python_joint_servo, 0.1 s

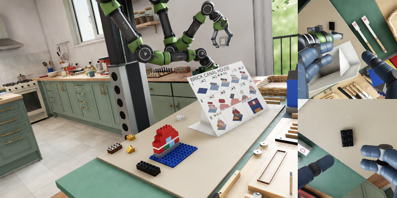R joints -56 17 68 -10 -46 -165, 400 234 118, 0 -1 -100, -70 -71 0, 37, tips 0 -28 129, 12 27 130, -12 26 130. L joints 9 1 135 -24 -101 -155, 439 321 377, 0 0 -100, 69 72 0, 46, tips 0 32 146, 12 -30 146, -12 -31 147. Torso joints 813. Base. Camera 1052 -981 467, -69 67 -25, 72 67 -17
right.servo_j([-0.984, 0.300, 1.190, -0.173, -0.810, -2.878])
right.gripper.move(0.037)
right.move_thumb(0.000, -0.028, 0.129)
right.move_index(0.012, 0.027, 0.130)
right.move_middle(-0.012, 0.026, 0.130)
left.servo_j([0.151, 0.024, 2.351, -0.411, -1.769, -2.698])
left.gripper.move(0.046)
left.move_thumb(0.000, 0.032, 0.146)
left.move_index(0.012, -0.030, 0.146)
left.move_middle(-0.012, -0.031, 0.147)
torso.move(0.813)
base.move(0.000, 0.000, 0.000)

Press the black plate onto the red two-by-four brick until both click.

right.servo_j([-0.981, 0.318, 1.072, -0.190, -0.703, -2.851])
right.move_index(0.012, 0.026, 0.130)
right.move_middle(-0.012, 0.025, 0.130)
